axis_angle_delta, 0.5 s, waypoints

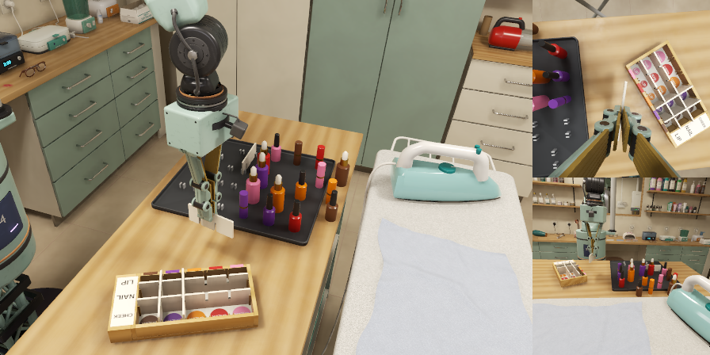R 649 73 140, 2 -4 -100, -22 -97 3, 3. Camera 956 -569 729, -22 78 -58, 95 30 4

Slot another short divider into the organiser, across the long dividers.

position: 2.9 -7.4 -0.6; rotation: -0.01 -0.06 -1.00 33.4; gripper: 0.0
